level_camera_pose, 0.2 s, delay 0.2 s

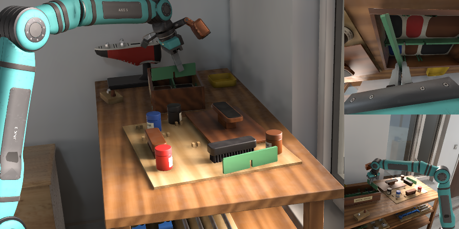R -7 524 2016, 30 95 9, -31 0 95, 5. Base. Camera 1472, -2 33 94, 100 7 0
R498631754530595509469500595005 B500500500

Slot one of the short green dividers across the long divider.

R497634778530595510468500595000
